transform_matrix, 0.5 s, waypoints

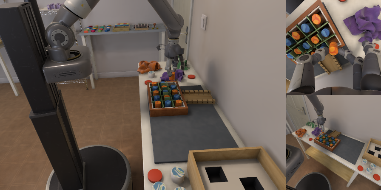R 622 37 963, 1 0 -100, 74 67 1, 27, tips 0 -26 175, 30 96 176, 0 25 178, -30 94 176. Camera 198 -930 1453, 20 82 -53, 97 -26 -4
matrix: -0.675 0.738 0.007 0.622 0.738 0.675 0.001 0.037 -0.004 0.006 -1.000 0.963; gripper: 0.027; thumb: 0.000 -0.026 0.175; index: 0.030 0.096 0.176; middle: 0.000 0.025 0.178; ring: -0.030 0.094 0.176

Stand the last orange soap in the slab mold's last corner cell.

matrix: -0.668 0.744 0.007 0.621 0.744 0.668 0.001 0.034 -0.004 0.006 -1.000 0.912; gripper: 0.013; thumb: 0.000 -0.019 0.173; middle: 0.000 0.014 0.174
